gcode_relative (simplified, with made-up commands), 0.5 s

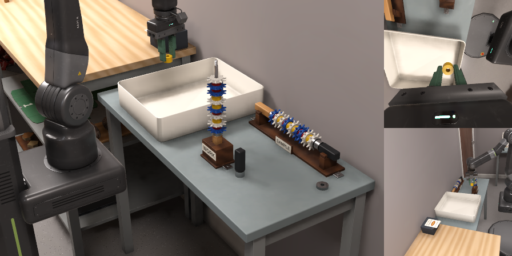R 429 81 262, 0 0 -100, -98 -19 0, 27. Base. Camera -380 -1478 979, 43 76 -49, 86 -51 -4

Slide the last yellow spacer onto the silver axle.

G91 G1 X11.3 Y-112.5 Z43.4 A0.0 B0.0 C0.0 S19.0
